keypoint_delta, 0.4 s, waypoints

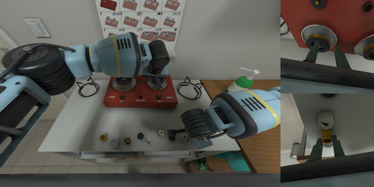R 249 453 133, 42 90 11, -25 0 97, 26. L 72 351 397, 7 90 43, -99 1 14, 40. Base. Head 0 50. Camera 485, 0 76 64, 100 0 0

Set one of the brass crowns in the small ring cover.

R486464525501499516497499501 L425517403462505464459505511 B500500500 E500499
